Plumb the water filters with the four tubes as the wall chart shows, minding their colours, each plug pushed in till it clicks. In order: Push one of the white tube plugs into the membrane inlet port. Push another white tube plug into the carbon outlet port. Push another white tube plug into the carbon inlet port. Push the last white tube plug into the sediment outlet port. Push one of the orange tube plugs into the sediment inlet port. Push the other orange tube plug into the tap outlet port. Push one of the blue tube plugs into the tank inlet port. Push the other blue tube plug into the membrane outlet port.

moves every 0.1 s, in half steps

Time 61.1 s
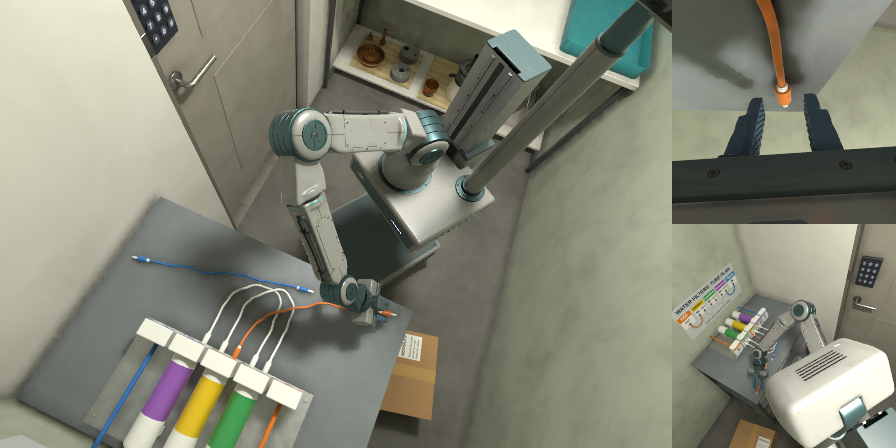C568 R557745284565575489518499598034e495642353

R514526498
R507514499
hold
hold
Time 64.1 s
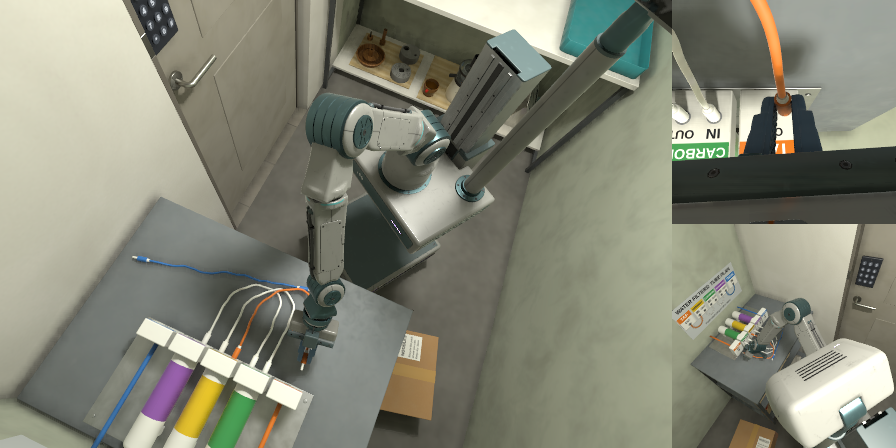C568 R500738252481576438595499470013e512624346

R468518470502530501500e527512446
R476518476502516501500e511516461
R486512487500506500500
hold
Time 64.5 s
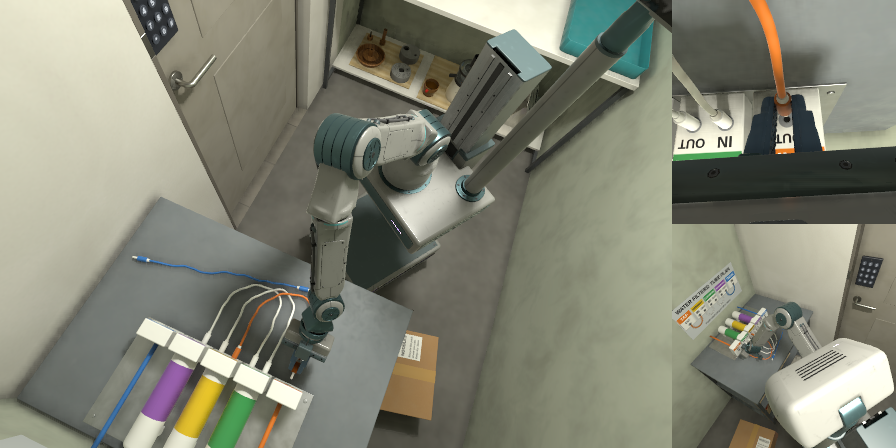C568 R496741248474576441592500460013e515627338

hold
hold
R498498490
R494496484500502500500
R494498484
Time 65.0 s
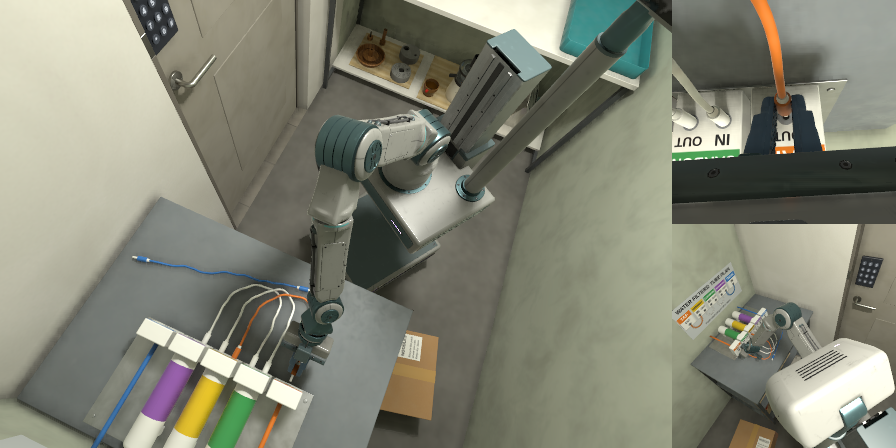C568 R495741246474576441591500459013e516627336

R495498487
R493500486
R492500485
R491498481
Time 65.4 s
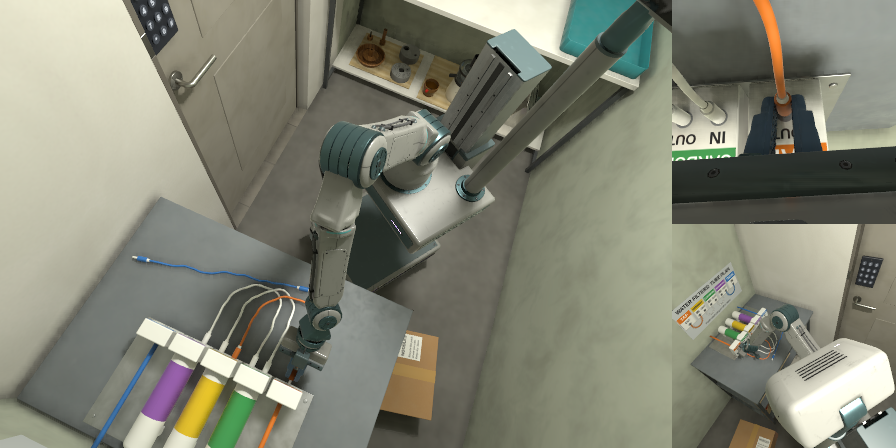C568 R494741243474576441591500459013e518628334

R490498478
R490498478
R489498475
R490498478
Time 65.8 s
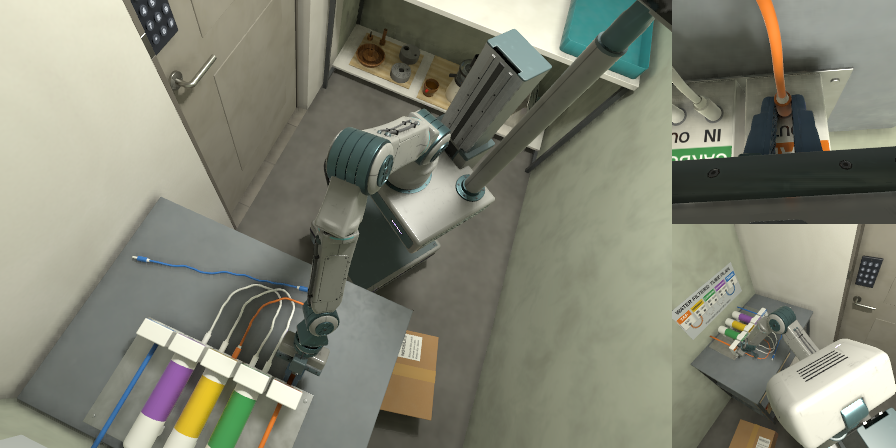C568 R493741241474577442591500459013e521628331

R492498483
R498498495
R502498505
R504498506
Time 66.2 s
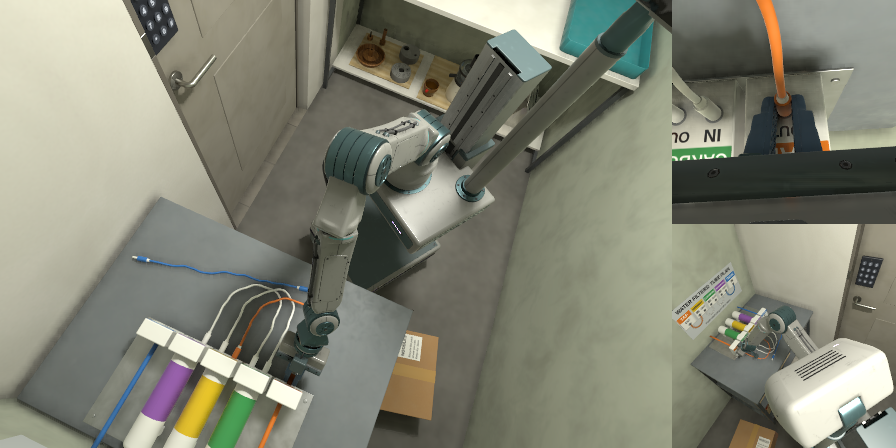C568 R493741241474577441591500459013e519628332

R504498506
hold
hold
R504498502
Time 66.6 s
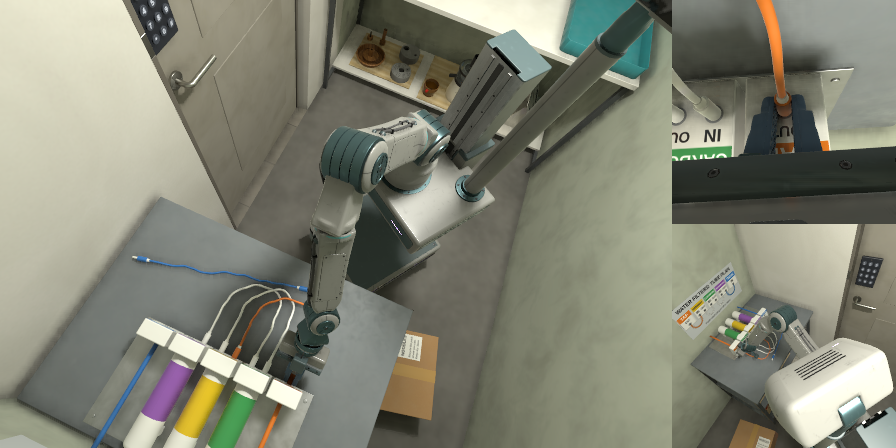C568 R493741241473576441591500459013e519629332

R501498498500500500514
hold
R500500500
hold
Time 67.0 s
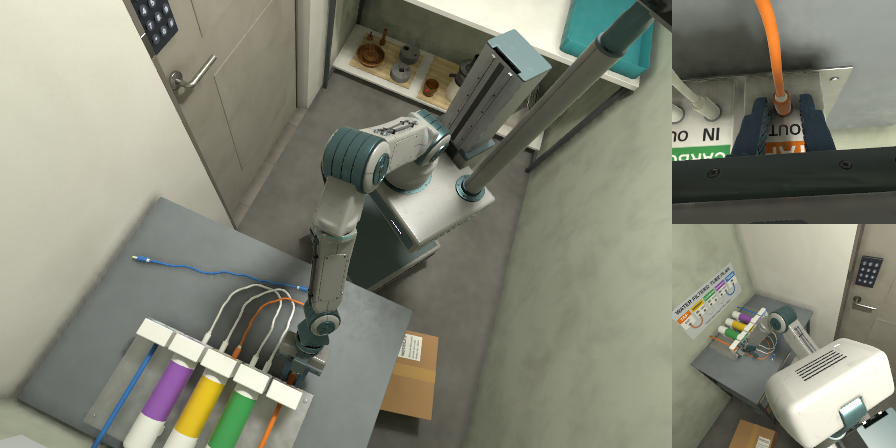C568 R493741241473576441591500459027e519629332

R497498505
R490478526
R479458550500504500500
R456454570500518500500
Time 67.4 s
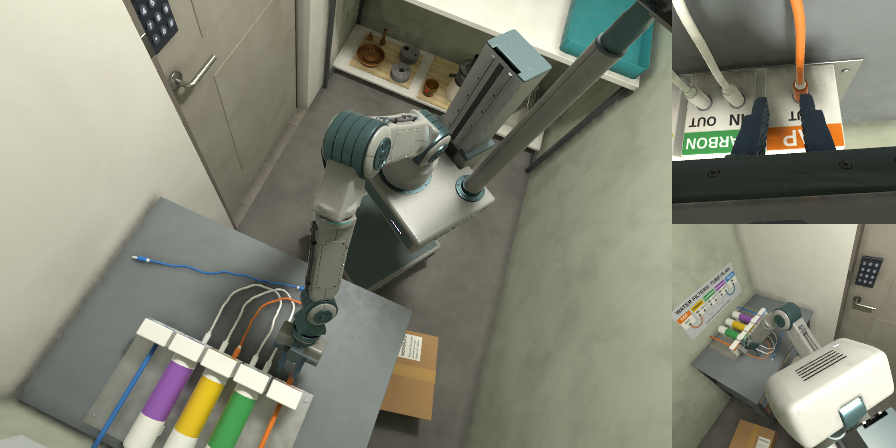C568 R489735248472576442590500456027e519624337

R432466579500532500500
R417480578498540499500e504476535
R412486580497542501503e498486528
R408492579499540502500e498492519
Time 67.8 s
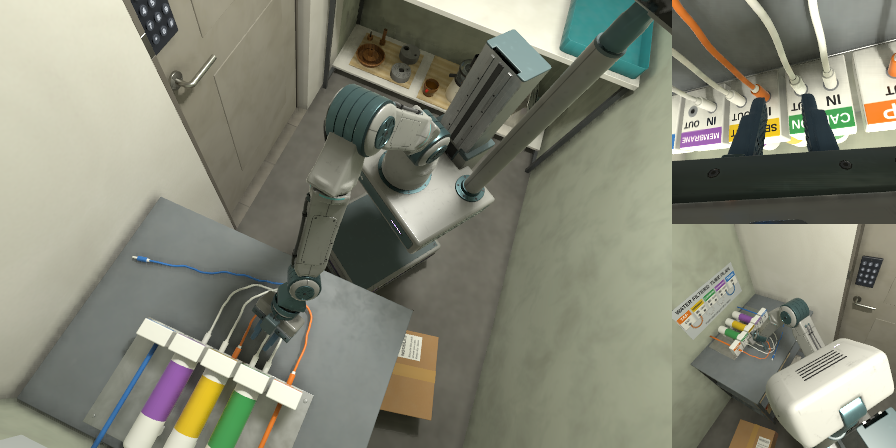C568 R471730265456575451573500432030e520618345

R408494574499538502500
R406498573499536502500
R406500573499536502500
R407502571499534502500
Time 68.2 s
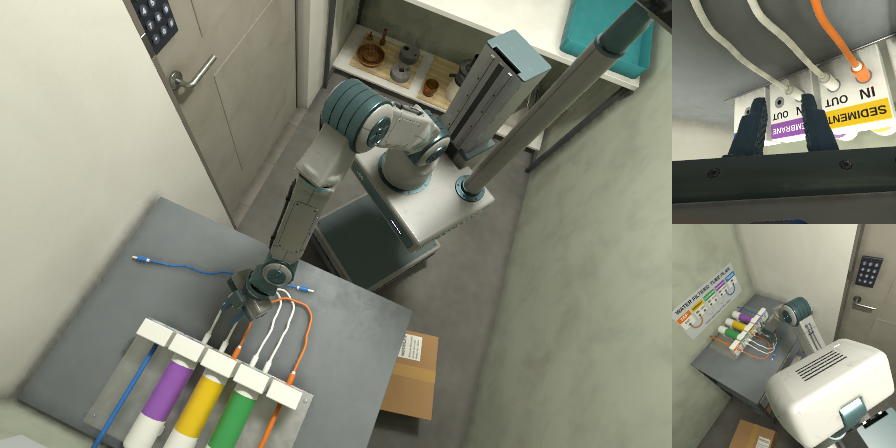C568 R451730280443575465552500415030e518618347

R408504570500534500503e486514496
R405504571502534501500e485518491
R408506570501534503500e483522485
R409508568499536502500e478528485
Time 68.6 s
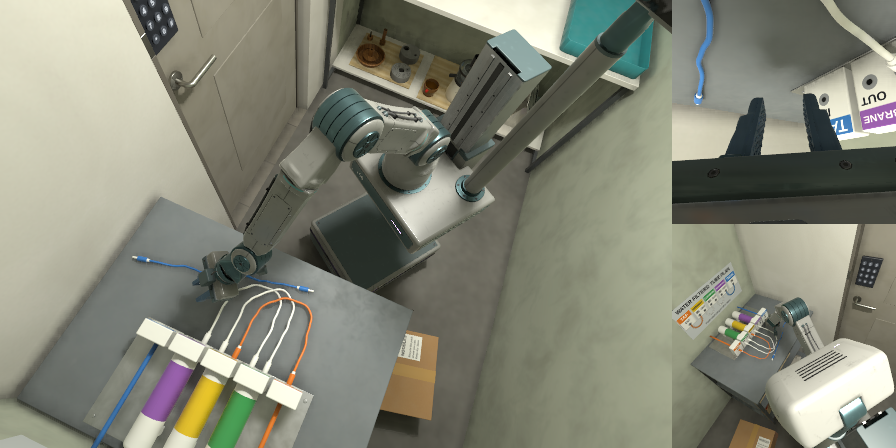C568 R432731293437574478533500405033e515622345

R407508567499538502503e470534493
R404508568501540503500
R405510566501542503500
R412512561501542503500
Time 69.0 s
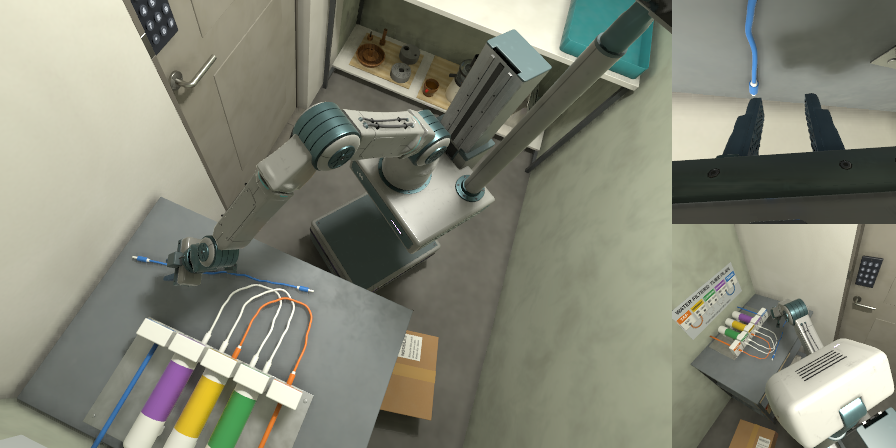C568 R409734309432573501499500400036e507631345

R419514555499540502500
R433516544499532502500
R447516533501520503500
R471510515
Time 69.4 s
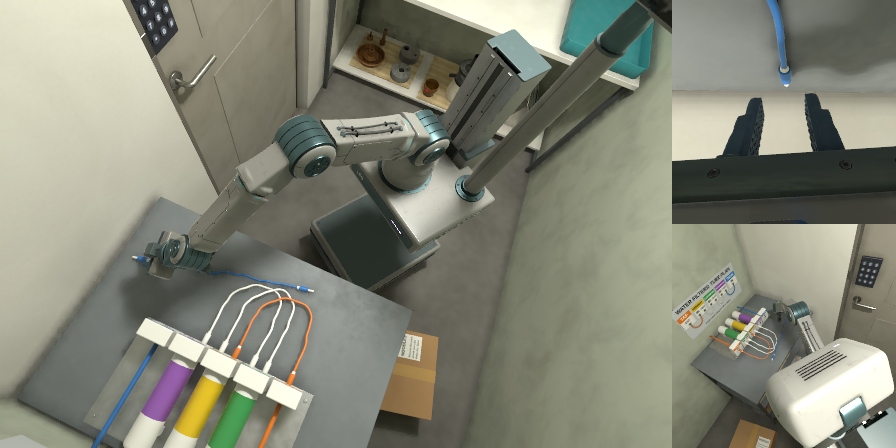C568 R395737317433572515479501402036e497643347

R491502505500502500500
hold
hold
R484520501499498502500
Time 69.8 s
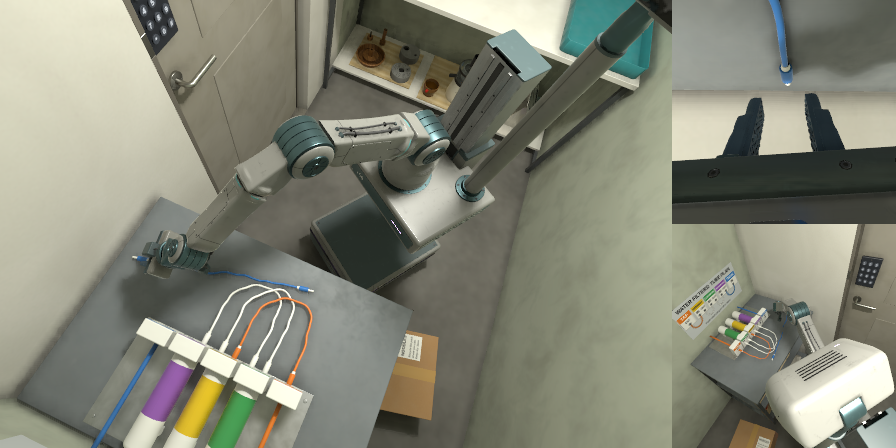C568 R395737317433572515479500402036e496644347

R468536503
R465546504499498502500
R470540504499496502500
R479532503
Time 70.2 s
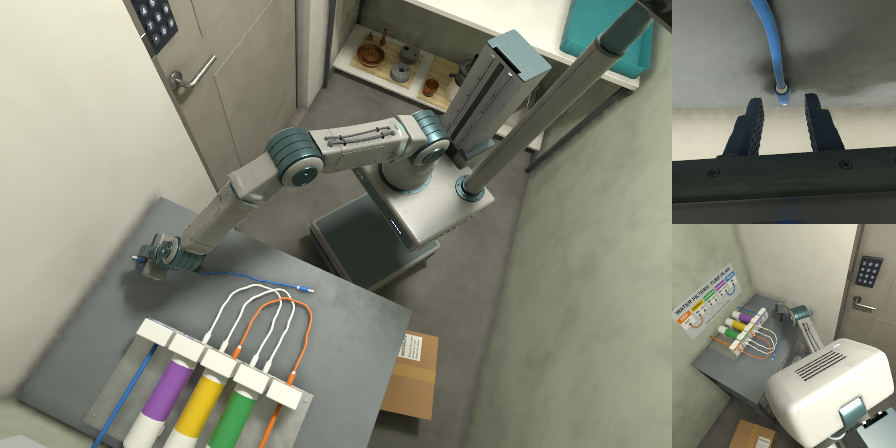C568 R388747318432572513481500402036e492654347

R485526504
R493514501
R497504501
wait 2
R500502500500500500464
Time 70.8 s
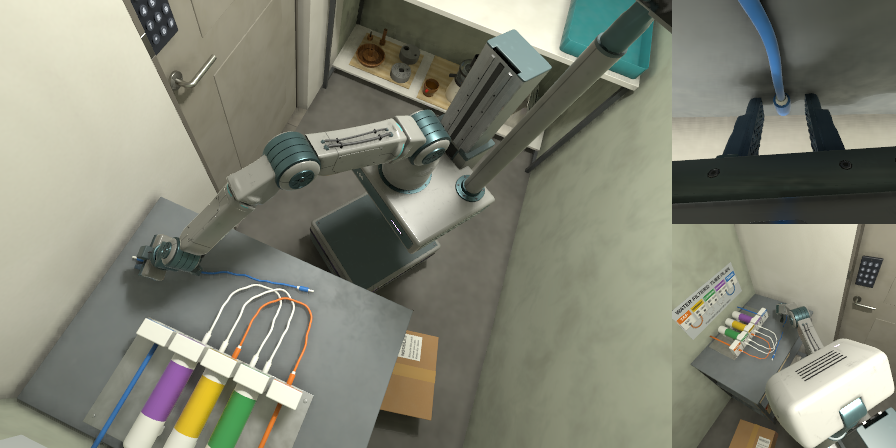C568 R387749318431572513481499402036e490657347

hold
hold
hold
R499502502
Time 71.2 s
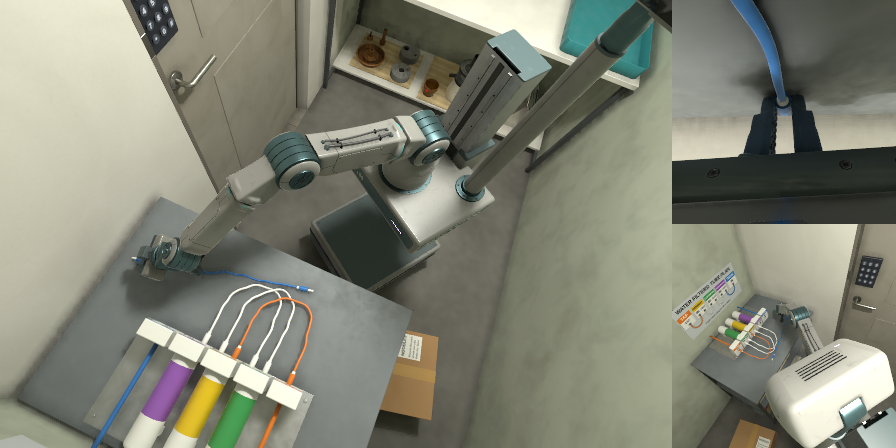C568 R387749318431572512481499402013e490657347

hold
hold
hold
R508472493501492498500
R519444482503482499500
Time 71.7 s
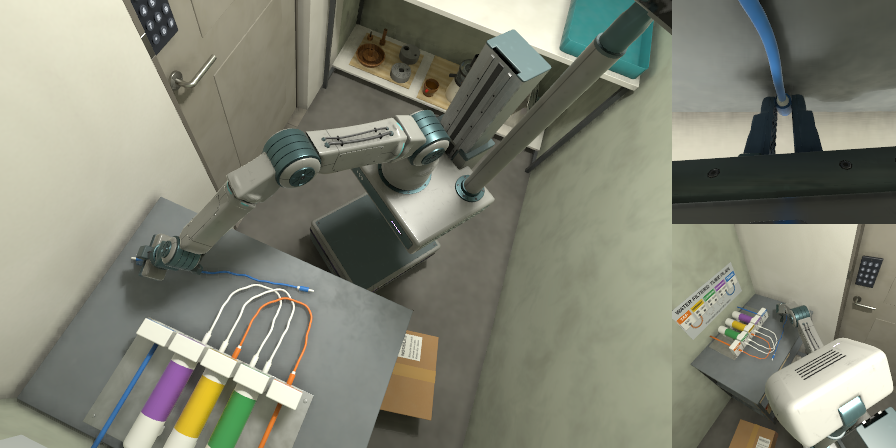C568 R387745317431572510486500401013e491655348

R530438474500468500500
R538456467500454500500
R541470460500446500500e531438510
R545476455500446500500e530450503
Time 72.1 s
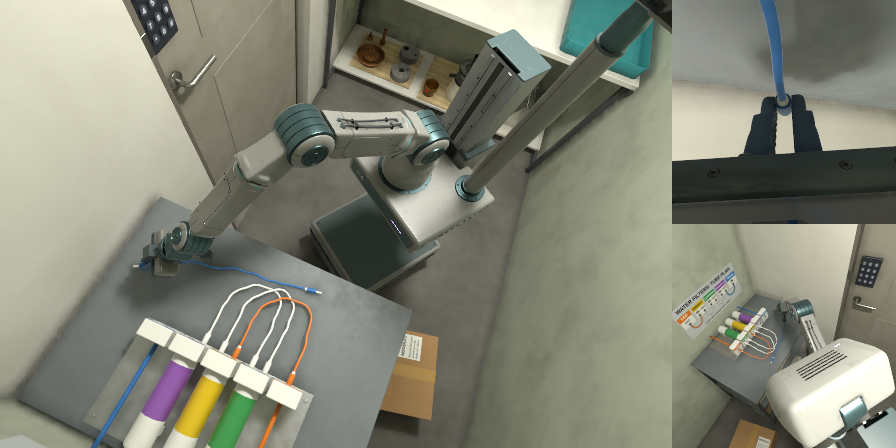C568 R396736309431571486520500402013e497641351

R551486453500448500500e512462526
R551492453500448500500
R549496452500448500500
R549500448498446499500
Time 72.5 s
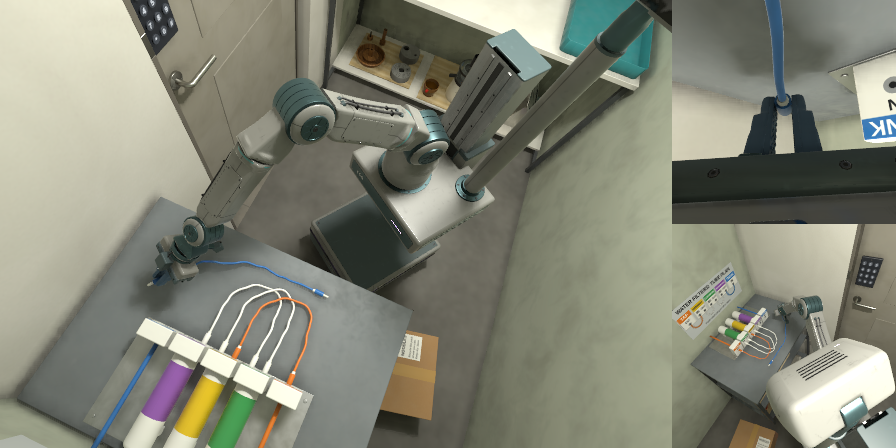C568 R406734301440571464551501414013e496635361

R545506446498446499500
R539510450500446500500
R533516449500446500500
R527520451500448500500
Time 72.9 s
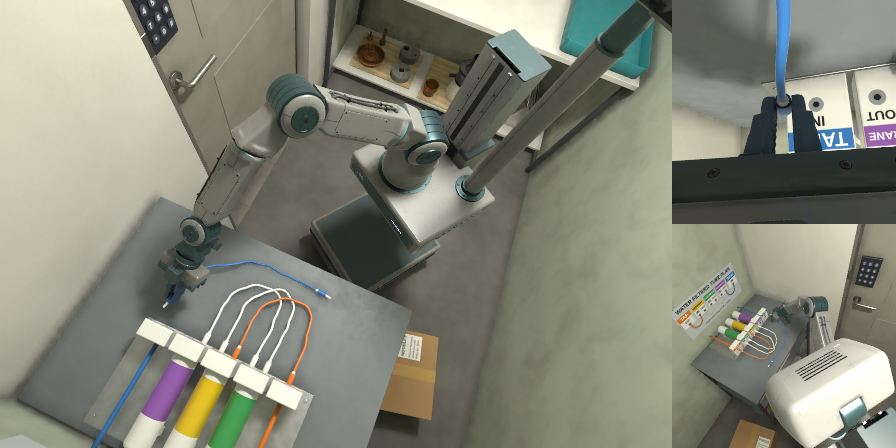C568 R416737288462571441584500446013e492639367

R516524457500462500500e486536482
R505524465498480499500e489532477
R501516478498492499500
R499506493
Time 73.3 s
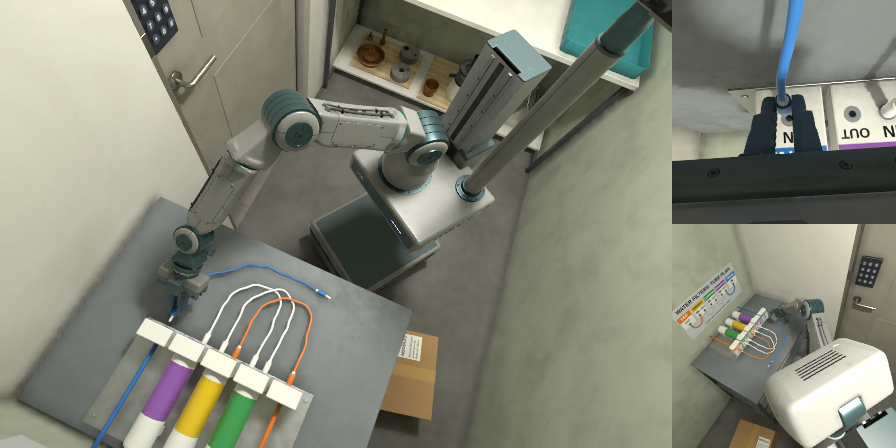C568 R417741282471571436591499458013e490645363

hold
R500498500
R500498500
R500496496
R500494487499498502500
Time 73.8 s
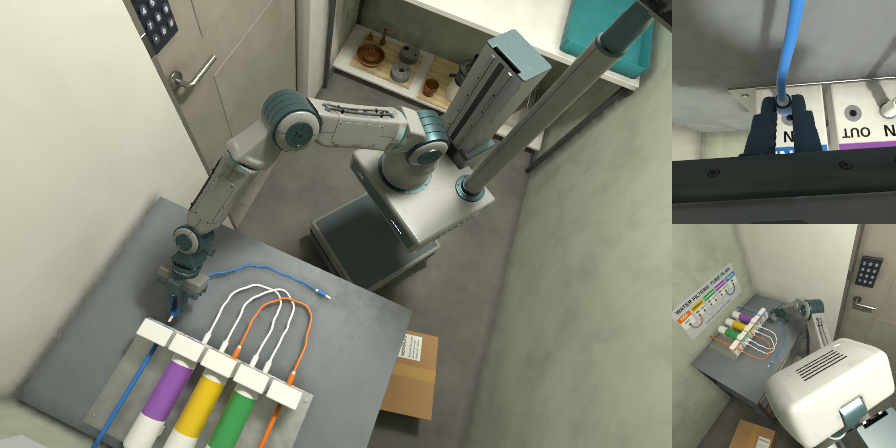C568 R417741282471571436591499458013e490645363

R499494484
R495498487
R493500486
R492500483
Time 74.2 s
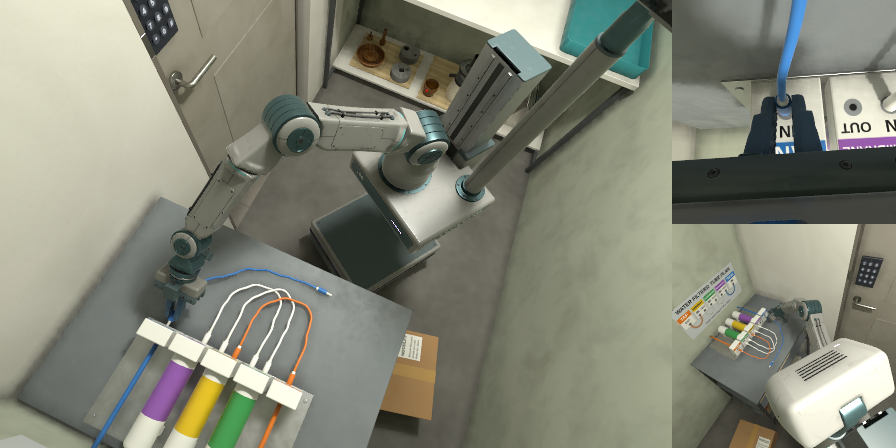C568 R417740278471570435591500459013e490646360

R491498482
R490498480
R489498477
R488498474
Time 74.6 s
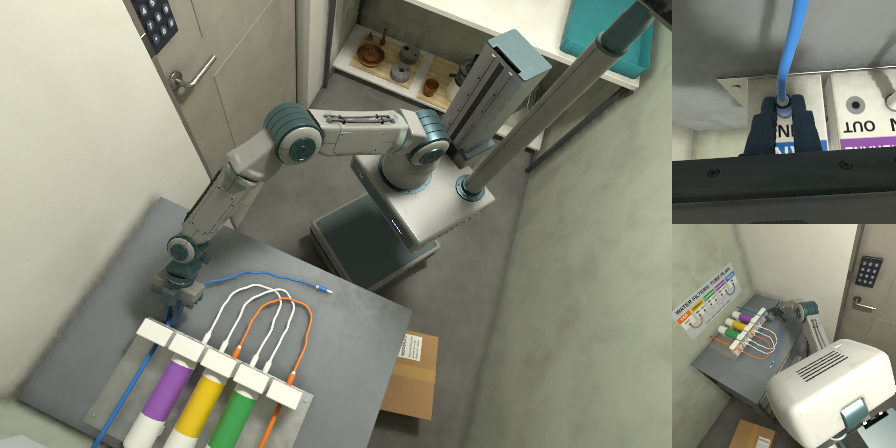C568 R416740276472571436591500459013e491648356

hold
hold
R496498494
R502498505
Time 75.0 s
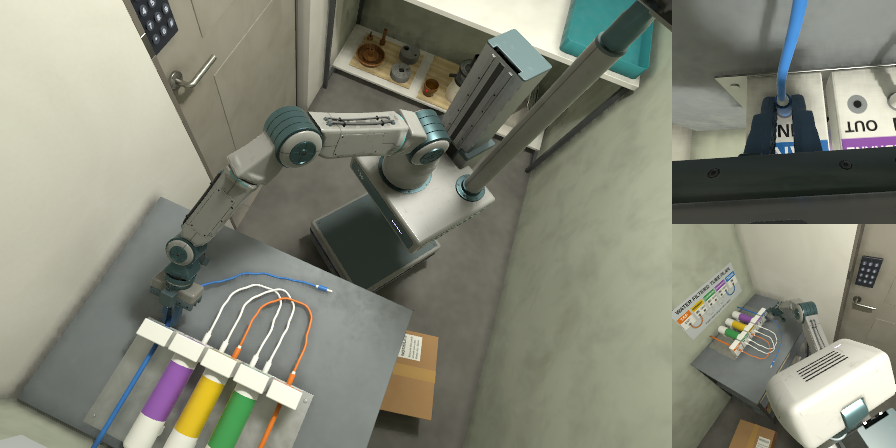C568 R415740275472571436591500459013e491648356

R504498506
R504498506
R504498506
hold
R504498506
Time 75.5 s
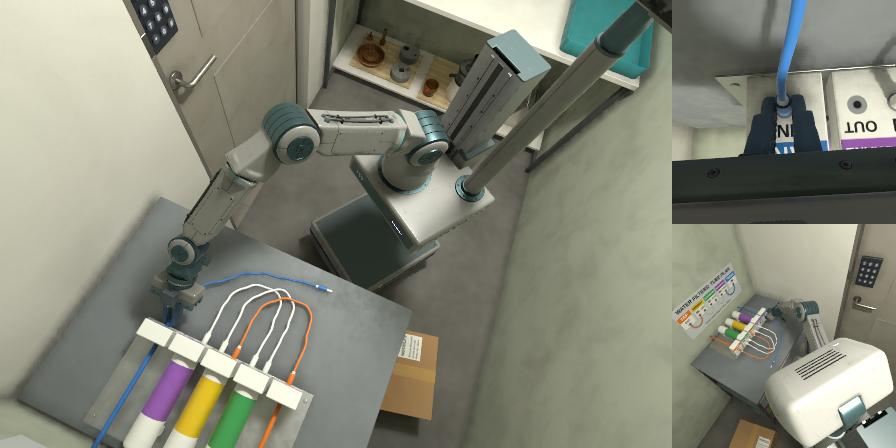C568 R415740275470570435591500459013e490648358

hold
R501498507
R500498504
R500498500501500498514
hold
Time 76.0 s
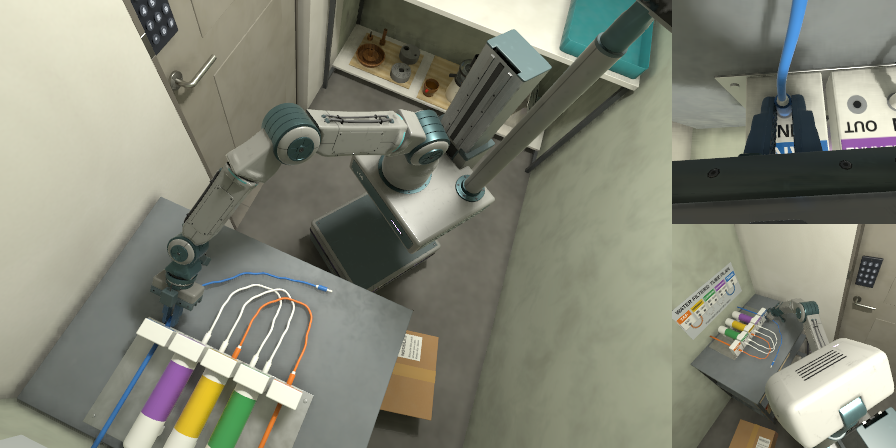C568 R415740275471570435591500459021e490648357

hold
R503502499
R504498502
R515476516
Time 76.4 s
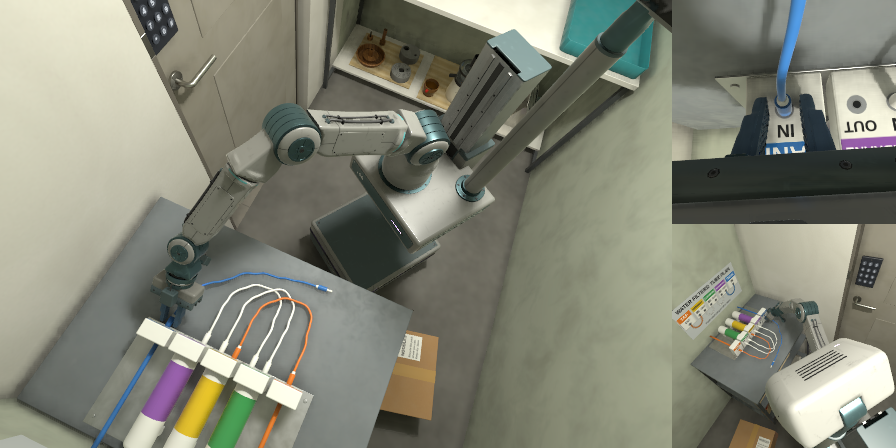C568 R416740276471571435591500459027e490648357

R530452536502498501500
R554442550502486501500
R574448550501472498500
R583462545503458499500
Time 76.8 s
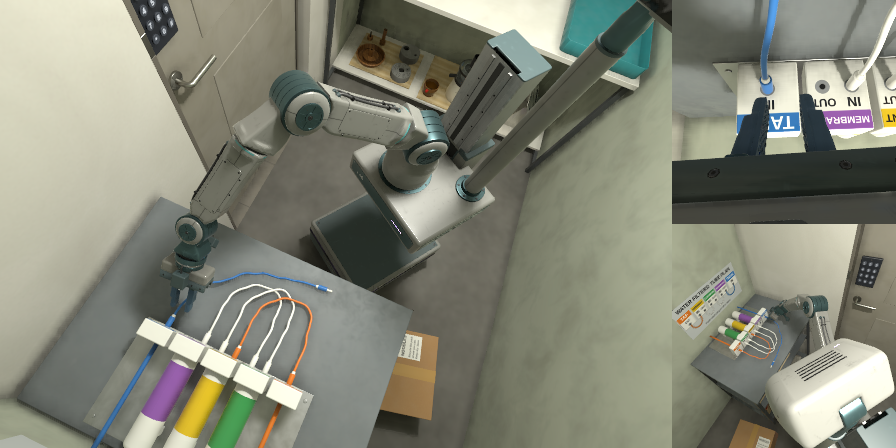C568 R426729285477571433595500468027e494634368

R589476537504448497503e518466537
R594488531504444497500e515476525
R597494528504442497504
R602498528503442499500
